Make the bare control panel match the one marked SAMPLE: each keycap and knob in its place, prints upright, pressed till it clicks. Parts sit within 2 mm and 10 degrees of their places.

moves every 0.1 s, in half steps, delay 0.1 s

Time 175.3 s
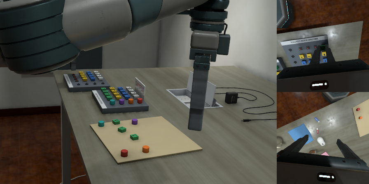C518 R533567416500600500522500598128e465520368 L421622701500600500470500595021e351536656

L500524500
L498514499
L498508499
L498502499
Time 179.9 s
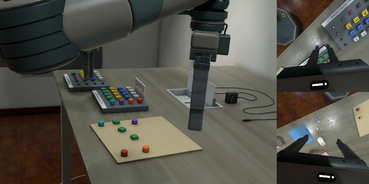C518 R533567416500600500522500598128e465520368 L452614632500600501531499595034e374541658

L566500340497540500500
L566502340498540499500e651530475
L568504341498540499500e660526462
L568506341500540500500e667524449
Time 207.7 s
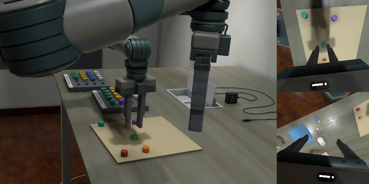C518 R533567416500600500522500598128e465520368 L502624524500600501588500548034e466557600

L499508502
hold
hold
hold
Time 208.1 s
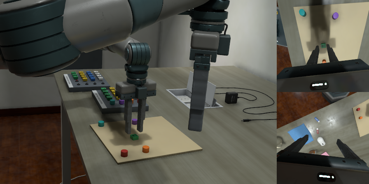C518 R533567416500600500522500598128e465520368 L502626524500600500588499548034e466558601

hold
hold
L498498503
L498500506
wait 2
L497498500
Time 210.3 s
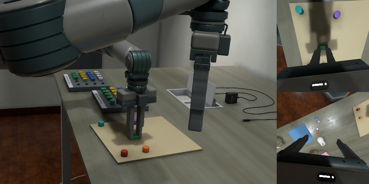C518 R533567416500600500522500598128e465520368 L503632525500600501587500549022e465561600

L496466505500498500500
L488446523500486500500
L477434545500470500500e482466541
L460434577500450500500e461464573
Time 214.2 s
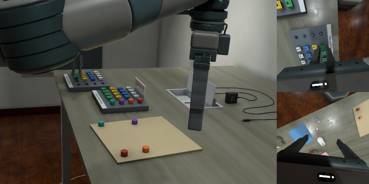C518 R533567416500600500522500598128e465520368 L430621673499600500405500470022e349536655

hold
hold
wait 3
L498512499
L497524500
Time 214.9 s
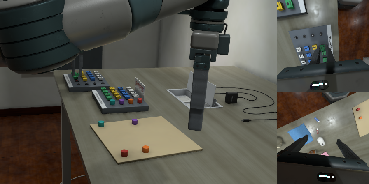C518 R533567416500600500522500598128e465520368 L430621673499600500405500470022e349536655

L497530500
L498524499
L498516499501500498500
hold
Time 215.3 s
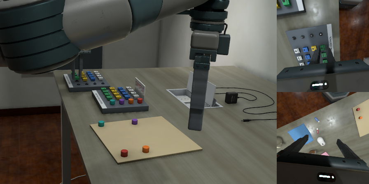C518 R533567416500600500522500598128e465520368 L430626673500600500405500470022e350536656

hold
L500498497500500500510
L500498497500500500507
hold
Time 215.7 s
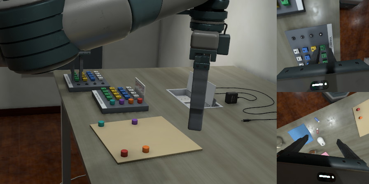C518 R533567416500600500522500598128e465520368 L430626673500600500405500470029e350536656

hold
L498496499
L497482498
L497470498
L498470499
hold
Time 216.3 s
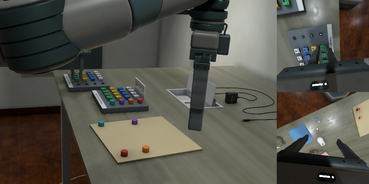C518 R533567416500600500522500598128e465520368 L430624673500600500405500470029e349535656

hold
L498496499
hold
L498496499500500500481
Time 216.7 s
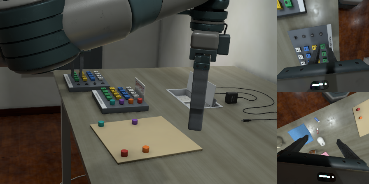C518 R533567416500600500522500598128e465520368 L430622673500600500405500470029e349535655

hold
hold
hold
L500502497
L498508496
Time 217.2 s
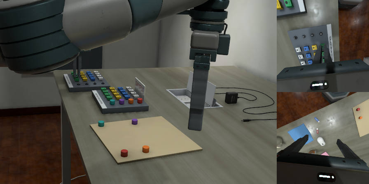C518 R533567416500600500522500598128e465520368 L430622673500600500405500470009e349535656

L497514498
L498516499
L498516499
L498518499
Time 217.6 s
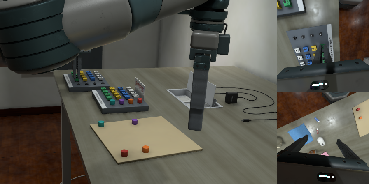C518 R533567416500600500522500598128e465520368 L430624673500600500405500470009e350535656

L498520499
L498520499
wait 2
L500500497
L503482490
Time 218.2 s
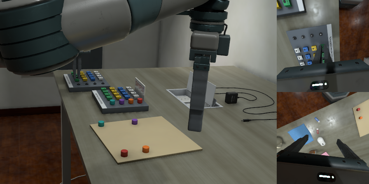C518 R533567416500600500522500598128e465520369 L430624673500600501405500470009e350535656

L512470464498508499500e500504500
L523458432498516499525e506508502
L532460399500524500500
L543466375500532500500
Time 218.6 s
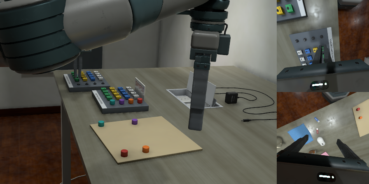C518 R533567417500600500522500598128e465520368 L433620666500600500403500475029e350536656

L551476356500538500500
L554480346500540500500
L556484337500540500500
L555486334499540502500
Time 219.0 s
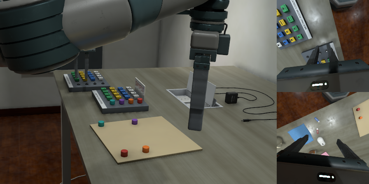C518 R533567416500600500522500598128e465520368 L442616642500600501400500497034e360538657

L556488333497540500500
L556492333497540500500
L556492333498538499500
L556494333498538499500e664532477
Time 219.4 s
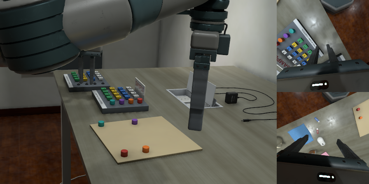C518 R533567416500600500522500598128e465520368 L452615615500600501402500520034e382543658

L558494334498540499500e675526462
L558496334500540500500
L558498334500540500500
L555498334499540502500
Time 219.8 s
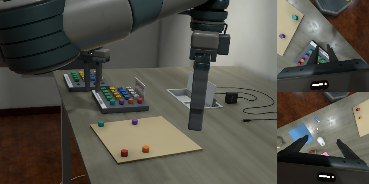C518 R533567416500600500522500598128e465520368 L462614587500600501409500542034e412548650

L556500333497540500500e673524404
L556500333498540499500e665518395
L556502333498540499500e658514378
L555504334498540499500e645514368
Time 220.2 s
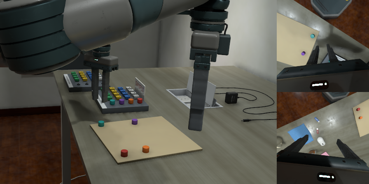C518 R533567416500600500522500598128e465520368 L472614559500600501421499562034e440551633

L555504334498540499500
L555508334498540499500
L557510336498538499500
L556512337498538499500
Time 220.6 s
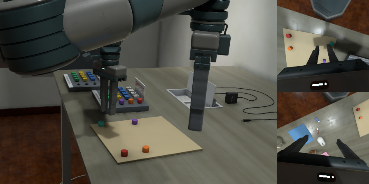C518 R533567416500600500522500598128e465520368 L482616531499600501438499578034e461553609

L554516343498540499500
L551520354498540499500e562508359
L544524373498536499500
L537530396500530497500
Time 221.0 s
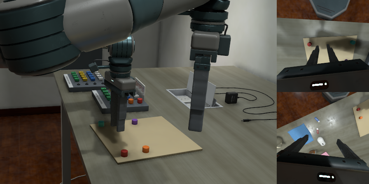C518 R533567416500600500522500598128e465520368 L491619505499600501457499590034e473555585

L524534431498524496500
L513536465497516498500
L504528491
L500518500498504499500
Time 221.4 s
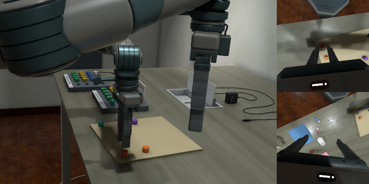C518 R533567416500600500522500598128e465520368 L495624494500600501469499595034e475558576

hold
hold
hold
hold
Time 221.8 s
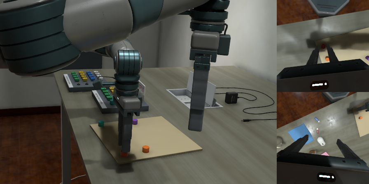C518 R533567416500600500522500598128e465520368 L495626493500600500470500596034e475559576

hold
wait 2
L498498506
hold
hold
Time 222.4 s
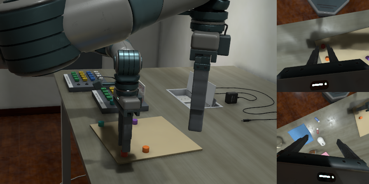C518 R533567416500600500522500598128e465520368 L495626494500600500470500596034e475559576

hold
hold
L500512503
L502524504
L501532506
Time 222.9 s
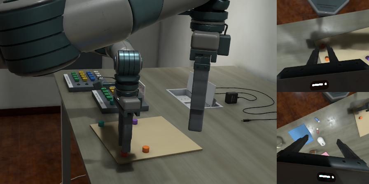C518 R533567416500600500522500598128e465520368 L496628494500600500470500596034e475560576

L499530504
L498520503
L499512502
hold
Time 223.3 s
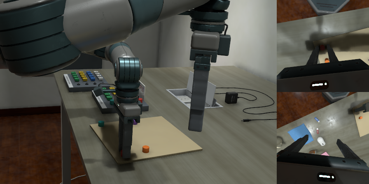C518 R533567416500600500522500598128e465520368 L496632495500600500470500596034e474562577

L499500502500500500466
L497498500
L497498500
hold
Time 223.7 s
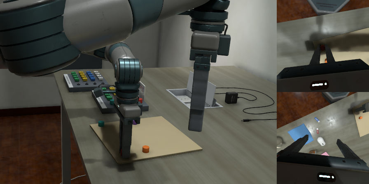C518 R533567416500600500522500598128e465520368 L496632495500600500470500596020e474563576

L499496502
L499482502
L498466506
L494446525
L489436549
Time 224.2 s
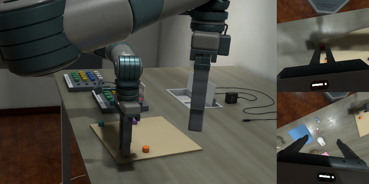C518 R533567416500600500522500598128e465520368 L496628496500600500470500596020e474560578

L481434586e481458583
L477440615e468460608
L474448640e452462629
L470458652
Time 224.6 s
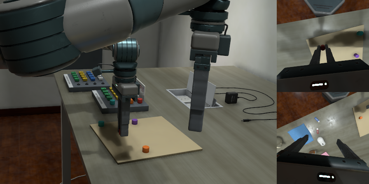C518 R533567416500600500522500598128e465520368 L493618512501600500470500596020e470553594

L469466656
L469472659
L468476661
L467480662
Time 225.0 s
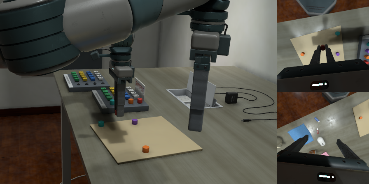C518 R533567416500600500522500598128e465520368 L488613539500600500470500596020e456550617

L467484662
L467486662
L467490659e380482598
L468490661
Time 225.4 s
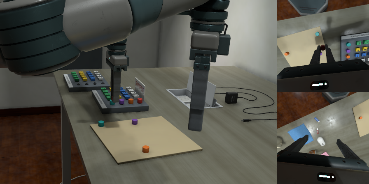C518 R533567416500600500522500598128e465520368 L483611566500600500471500596020e436548637

L468492661
L468494661
L468496661
L468498661
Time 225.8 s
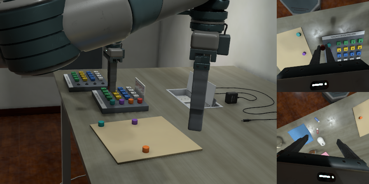C518 R533567416500600500522500598128e465520368 L478610593500600500471500596020e414546650

L468500661
L468500661
L468502661
L468504661
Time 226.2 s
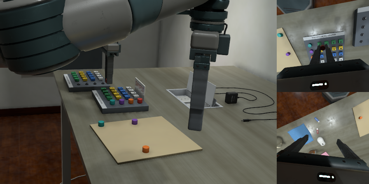C518 R533567416500600500522500598128e465520368 L473610620500600499471501596020e395544656

L468506661
L467510659
L467514655
L471516647
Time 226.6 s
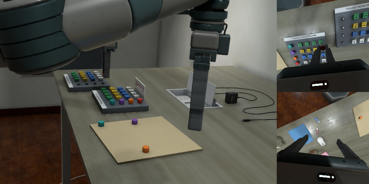C518 R533567416500600500522500598128e465520368 L468612647500600499471501596020e383543658

L472522631
L478526611
L485532574
L493532540
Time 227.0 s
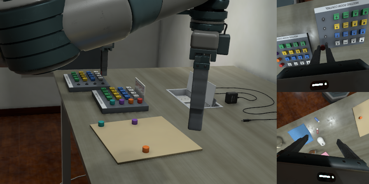C518 R533567416500600500522500598128e465520368 L464617667500600499470501595020e379543658

L498526513
L499516502
hold
hold
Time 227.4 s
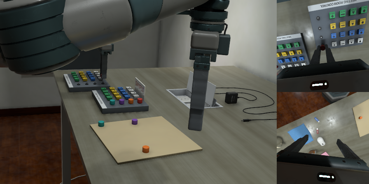C518 R533567416500600500522500598128e465520368 L464621669500600500470500596020e379543658

L498500499
hold
hold
hold
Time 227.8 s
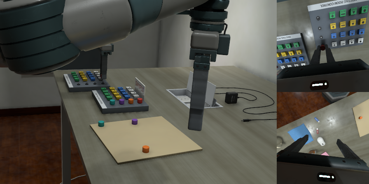C518 R533567416500600500522500598128e465520368 L464621669500600500470500596020e379543658

hold
L498496496
L498496493
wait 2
L500496497
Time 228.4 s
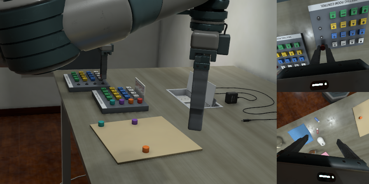C518 R533567416500600500522500598128e465520368 L464621668500600500470500596020e379543658

hold
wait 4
L498508499
L497518500
L497524500
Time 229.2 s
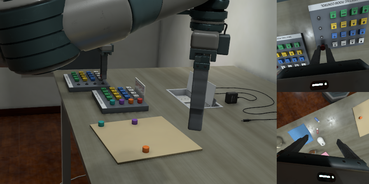C518 R533567416500600500522500598128e465520368 L464622668500600500470500596020e380544658

L498522499
L498518499
L498512499
L498506499
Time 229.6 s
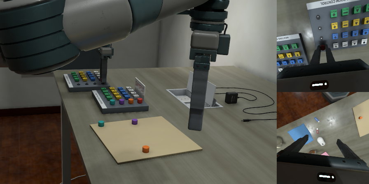C518 R533567416500600500522500598128e465520368 L464626668500600500470500596020e380544658

hold
hold
hold
L500498497500500500510
L500498497500500500508
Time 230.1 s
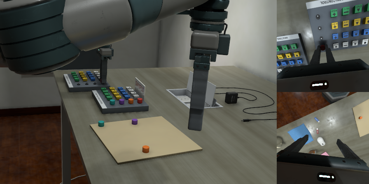C518 R533567416500600500522500598128e465520368 L464626668500600500470500596022e380544658

L500494497
L498476499
L498460499
L497462498
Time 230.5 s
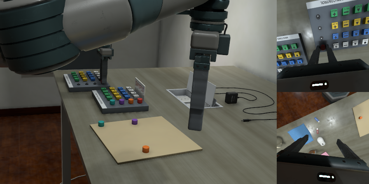C518 R533567416500600500522500598128e465520368 L464625668500600500470500596028e380544658

L495476496
hold
hold
L498496499
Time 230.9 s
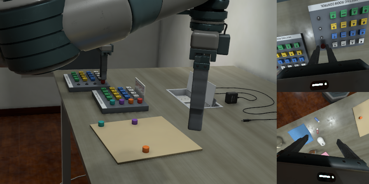C518 R533567416500600500522500598128e465520368 L463621668500600500470500596028e379543658

L498496499500500500481
hold
hold
hold
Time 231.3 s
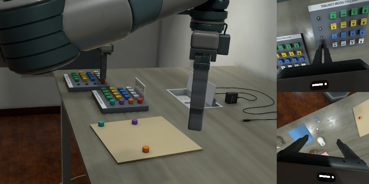C518 R533567416500600500522500598128e465520368 L463621668500600500470500596009e379543658

L497502498
L497508498
L497514498
L498516499
L498516499
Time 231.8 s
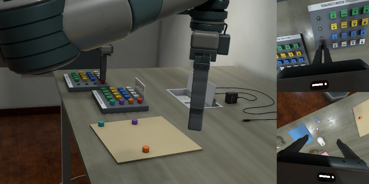C518 R533567416500600500522500598128e465520368 L463623668500600500470500596009e379544658

L498518499
L498520499
hold
hold
hold
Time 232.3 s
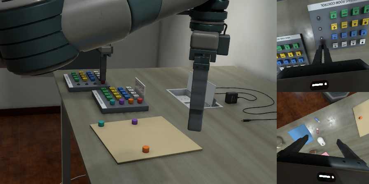C518 R533567416500600500522500598128e465520369 L463623668500600500470500595009e379544658

L500500497
L503482490
L510470463
L520460430501500498525
L527462396
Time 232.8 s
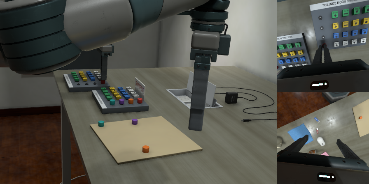C518 R533567417500600500522500598128e465520368 L465620663500600500470500596013e380544658

L534470371500500500500
L540478355
L544482343
L544486339
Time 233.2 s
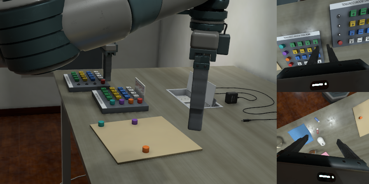C518 R533567416500600500522500598128e465520368 L472616641500600501470499595034e388546657

L545486334e594516480
L544490333
L546490333
L547494333
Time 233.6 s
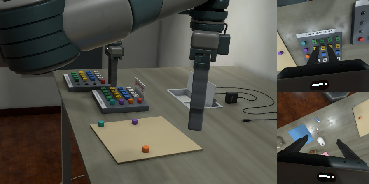C518 R533567416500600500522500598128e465520368 L479614613500600501470499595034e405549653

L547496333
L545496334e628518438
L545498334
L545498334
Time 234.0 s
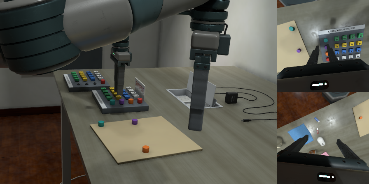C518 R533567416500600500522500598128e465520368 L488614585500600501470499595034e426552643

L545500334
L545502334
L545504334e619516386
L545504334e612512379
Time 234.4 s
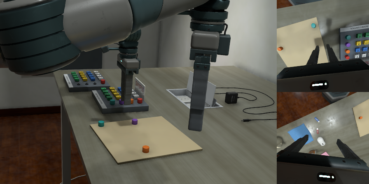C518 R533567416500600500522500598128e465520368 L496615558499600501470499595034e447555626

L545506334e604508373
L545508334
L544510336
L542514342
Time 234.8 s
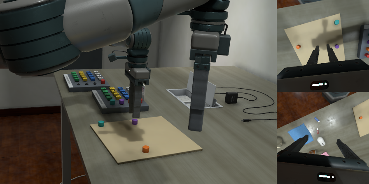C518 R533567416500600500522500598128e465520368 L504616530499600501470499595034e464557604

L541518351
L536526370
L530530393
L518534431
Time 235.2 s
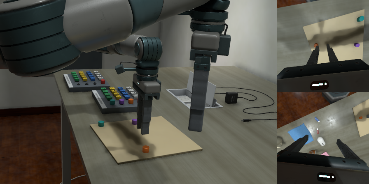C518 R533567416500600500522500598128e465520368 L511620506499600501470499595034e473560582

L509534464
L503528490
L501518498
hold
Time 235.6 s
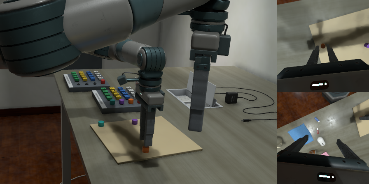C518 R533567416500600500522500598128e465520368 L512625502500600501470499595034e474562577

L497502500
hold
hold
hold
hold
